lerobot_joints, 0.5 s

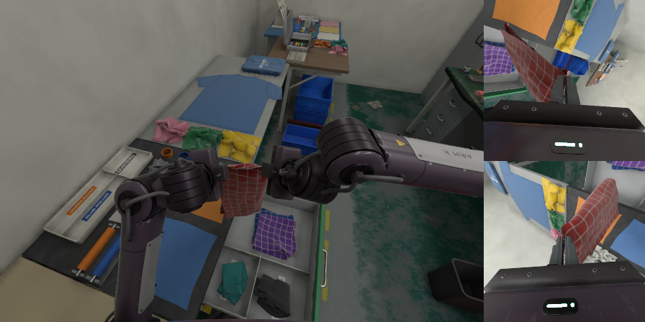R joints 82 46 -80 134 -75 -44 81, 472 -67 1176, 69 24 -68, -72 15 -67, 3. L joints 6 -2 -13 134 -68 -92 -6, 472 62 1176, 74 -15 -66, 67 14 72, 4. Torso joints 882. Base. Head 0 49. Camera 133 0 1591, 66 0 -75, 0 -100 0
{"right_j1.pos": 81.8, "right_j2.pos": 46.0, "right_j3.pos": -79.7, "right_j4.pos": 133.8, "right_j5.pos": -74.7, "right_j6.pos": -43.7, "right_j7.pos": 81.2, "right_grip.pos": 3, "left_j1.pos": 5.8, "left_j2.pos": -2.4, "left_j3.pos": -13.4, "left_j4.pos": 133.7, "left_j5.pos": -68.1, "left_j6.pos": -92.5, "left_j7.pos": -5.6, "left_grip.pos": 3, "t1.pos": 882.4, "forward.pos": 0.0, "left.pos": 0.0, "turn_left.pos": 0.0, "pan.pos": 0.1, "tilt.pos": 48.6}

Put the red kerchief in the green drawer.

{"right_j1.pos": 81.9, "right_j2.pos": 45.9, "right_j3.pos": -79.7, "right_j4.pos": 134.1, "right_j5.pos": -75.2, "right_j6.pos": -43.9, "right_j7.pos": 81.9, "right_grip.pos": 4, "left_j1.pos": 5.5, "left_j2.pos": -2.5, "left_j3.pos": -13.3, "left_j4.pos": 134.1, "left_j5.pos": -68.1, "left_j6.pos": -92.5, "left_j7.pos": -5.8, "left_grip.pos": 4, "t1.pos": 882.4, "forward.pos": 42.8, "left.pos": -16.7, "turn_left.pos": -13.7, "pan.pos": 0.0, "tilt.pos": 48.6}
